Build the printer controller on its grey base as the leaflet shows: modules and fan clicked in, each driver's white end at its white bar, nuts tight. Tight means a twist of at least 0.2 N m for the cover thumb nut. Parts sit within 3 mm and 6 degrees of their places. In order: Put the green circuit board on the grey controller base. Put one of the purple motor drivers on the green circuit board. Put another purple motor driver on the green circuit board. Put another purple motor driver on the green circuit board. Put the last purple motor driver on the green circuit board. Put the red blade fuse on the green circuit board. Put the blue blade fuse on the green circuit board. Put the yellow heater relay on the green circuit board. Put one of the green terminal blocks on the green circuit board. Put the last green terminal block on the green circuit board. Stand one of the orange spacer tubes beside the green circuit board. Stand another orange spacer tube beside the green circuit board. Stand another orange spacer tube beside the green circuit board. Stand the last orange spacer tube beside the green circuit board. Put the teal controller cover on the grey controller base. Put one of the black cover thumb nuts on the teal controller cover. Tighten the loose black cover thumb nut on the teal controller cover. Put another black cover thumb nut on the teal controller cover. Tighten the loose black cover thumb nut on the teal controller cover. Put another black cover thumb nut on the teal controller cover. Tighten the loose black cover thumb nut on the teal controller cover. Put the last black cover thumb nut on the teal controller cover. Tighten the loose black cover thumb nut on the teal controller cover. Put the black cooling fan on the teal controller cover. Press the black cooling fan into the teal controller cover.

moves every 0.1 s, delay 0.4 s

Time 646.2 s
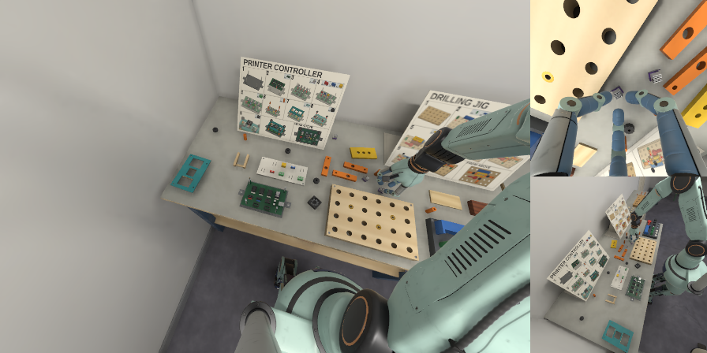C563 R619655321500600499512501599023t500480646i517510646m483509646e585526277

R500508500500469500500
R500512500500483500500
R500513499500492500500
R500511500t500504500i496498500m504498500
R500506500
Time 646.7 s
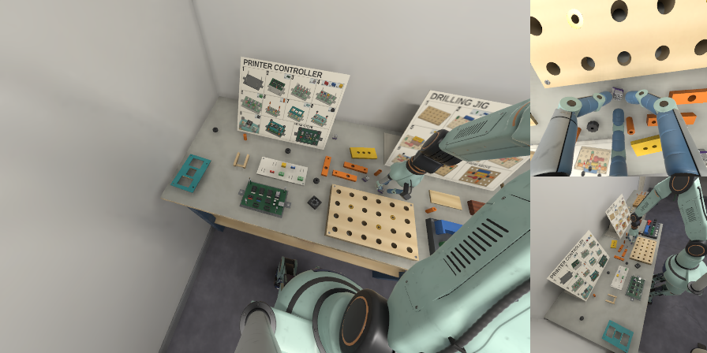C563 R619657321500600500435500576023t500480646i517510646m483509646e586527278

R500502500t500504500i496498500
Rt500504500i496498500m504498500
Rt500504500i496497500m504498500
Rt500501499i498499499m502499499
Rt500504498i493496496m507496496
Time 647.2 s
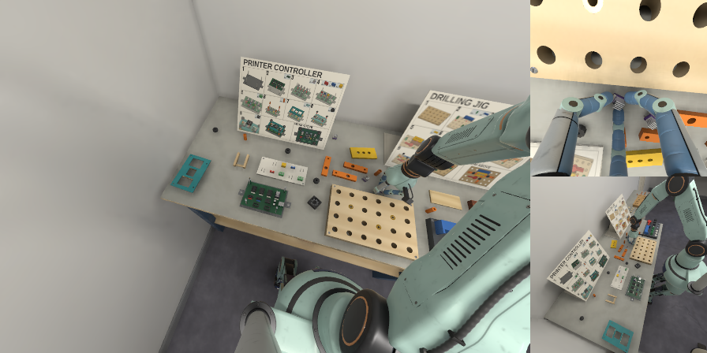C563 R619663321500600500423500564018t500483646i515509646m485508646e587530281

Rt500508495i488493492m512493492
Rt500509495i487493492m513493492
hold
Rt500507497
hold
